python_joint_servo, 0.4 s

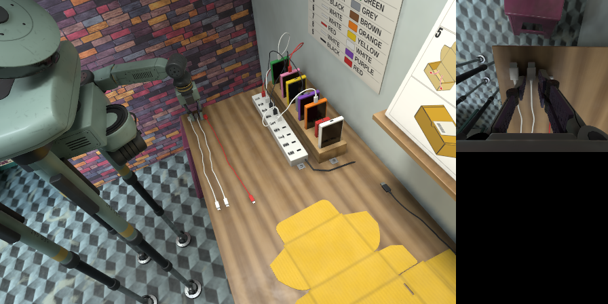R joints -114 96 83 135 81 91 -112, 463 242 19, 0 0 -100, 100 1 0, 24. Torso joints 596. Base. Camera 497 -696 798, 3 66 -75, 94 -28 -20
arm.servo_j([-1.984, 1.668, 1.450, 2.350, 1.414, 1.585, -1.958])
arm.gripper.move(0.024)
torso.move(0.596)
base.move(0.000, 0.000, 0.000)

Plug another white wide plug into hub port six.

arm.servo_j([-1.985, 1.667, 1.452, 2.351, 1.417, 1.583, -1.958])
arm.gripper.move(0.012)
